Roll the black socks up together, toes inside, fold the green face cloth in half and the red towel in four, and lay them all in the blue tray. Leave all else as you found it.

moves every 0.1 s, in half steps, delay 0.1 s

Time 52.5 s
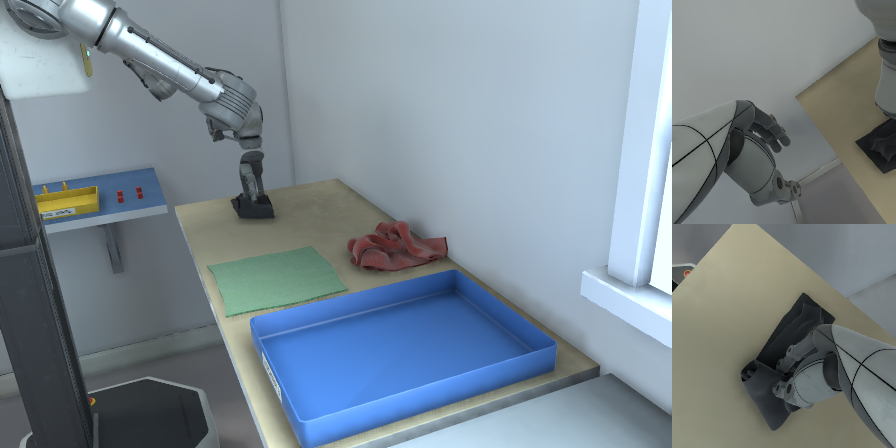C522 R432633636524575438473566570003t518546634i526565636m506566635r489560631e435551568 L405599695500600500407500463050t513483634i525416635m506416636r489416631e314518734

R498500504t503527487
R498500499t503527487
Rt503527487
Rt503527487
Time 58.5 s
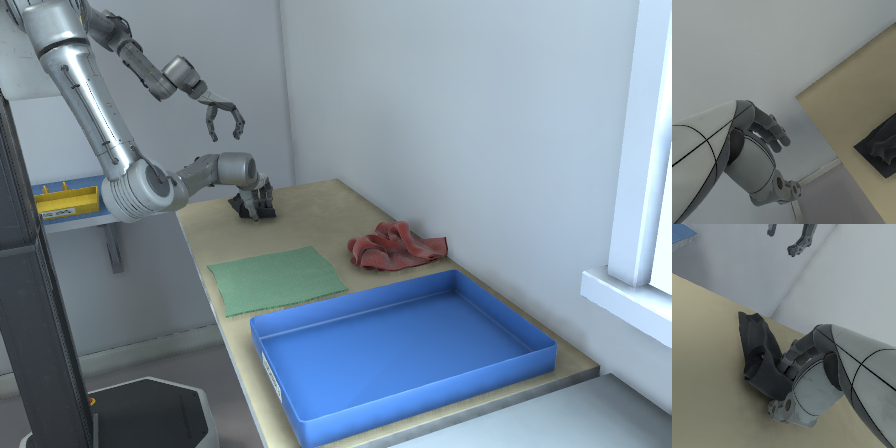C522 R434638628504596526513473596039t514523634i525579635m506579635r488579631e400583510 L405599695500600500407500463050t513483634i525416635m506416636r489416631e314518734

Rt501504500i500496500m500495500r500495500
Rr500495500
Rt501504500i500496500m500495500r500495500
Rt501504500i500495500m500495500r500495500
Ri500495500m500495500r500495500
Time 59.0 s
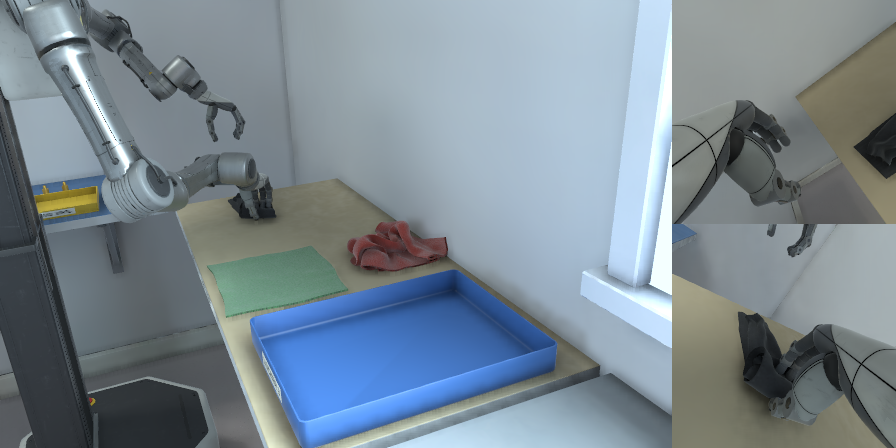C522 R434638628504596527513473595032t515527634i525576635m507575635r489573631e400583510 L405599695500600500407500463050t513483634i525416635m506416636r489416631e314518734

Rt501504500i500495500m500494500r500495500
Ri500494500m500494500r500495500
Rt501504500i500494500m500494500r500495500
Ri500493499m500499499r500495500
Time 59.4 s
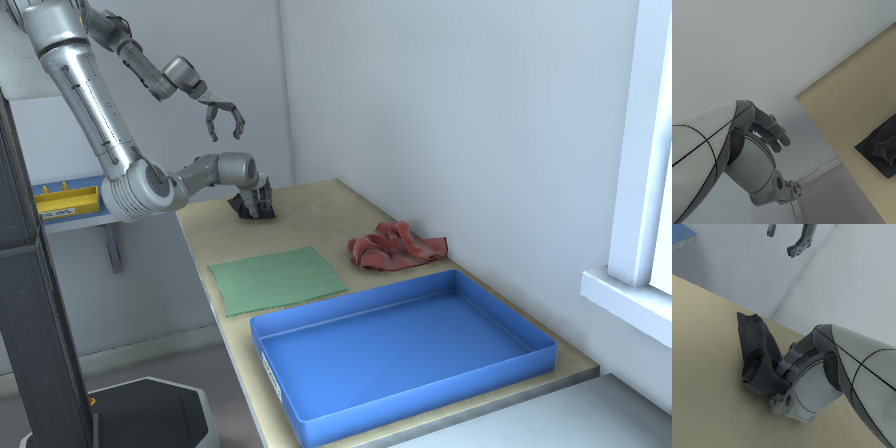C522 R434638628504596527513473595024t515531634i525571636m507571636r489566631e400583510 L405599695500600500407500463050t513483634i525416635m506416636r489416631e314518734

Rt501504500i499493499r500495500
Rt501504500i499493499r500495500
Rt501505500i499498499r500494500
Rt501505500m500501501r500494499
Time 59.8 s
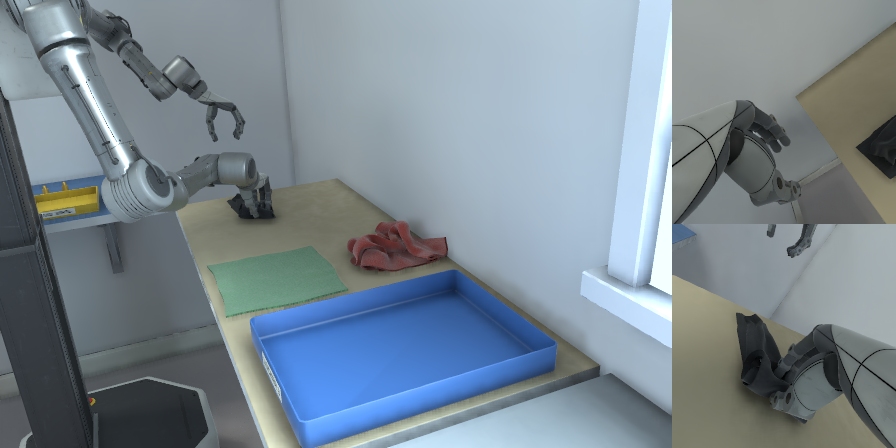C522 R434638628504596527513473595019t516534634i525568636m507570635r489561632e400583510 L405599695500600500407500463050t513483634i525416635m506416636r489416631e314518734

Rt501506500r500493499
Rt501506500i500499500r500493499
Rt501507500
Rt501507499r500495499
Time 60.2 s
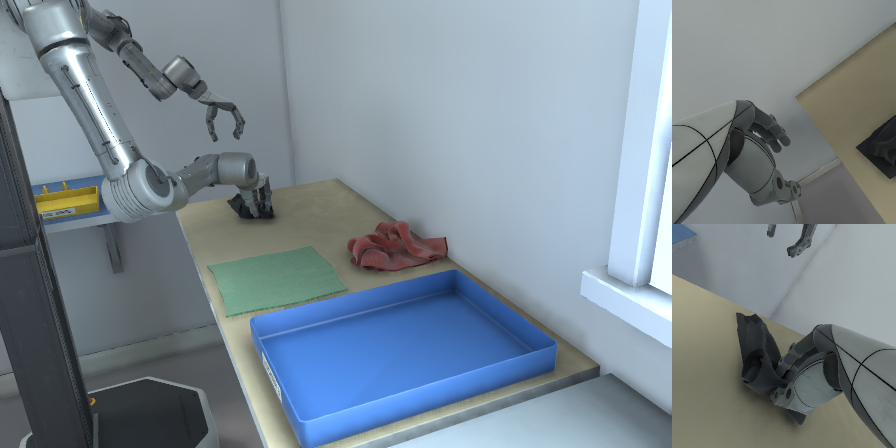C522 R434638628504596527513473595017t516538635i525571636m507571635r488555632e400583510 L405599695500600500407500463050t513483634i525416635m506416636r489416631e314518734

Rt501508499
Rt501509499
Rt501509497i499494498m500498499r500510499
Rt502520492i498487496m500494498r500509499
